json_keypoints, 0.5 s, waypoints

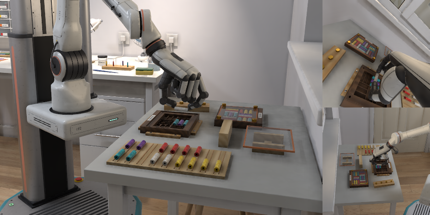R 574 75 51, 1 -2 -100, 91 42 0, 21, tips 24 37 155, 24 95 156, 9 64 89, -15 61 80, -31 59 72. Base. Camera 1339 -787 377, -68 68 -27, 71 71 1
{"arm": {"points": [573.2, 77.3, 170.6, 555.4, 66.8, 50.6, 592.5, 84.0, 50.6], "thumb": [24.3, 37.3, 154.5], "index": [24.0, 94.8, 156.4], "middle": [9.1, 64.4, 88.9], "ring": [-14.6, 60.9, 79.6], "little": [-31.1, 59.1, 72.0]}, "base": [0.0, 0.0, 0.000]}

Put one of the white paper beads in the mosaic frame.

{"arm": {"points": [568.7, 87.4, 153.2, 557.6, 81.4, 33.2, 579.9, 94.2, 33.3], "thumb": [24.3, 43.4, 152.6], "index": [25.0, 89.8, 154.4], "middle": [9.1, 64.4, 88.8], "ring": [-15.0, 61.4, 79.3], "little": [-30.5, 59.0, 72.0]}}
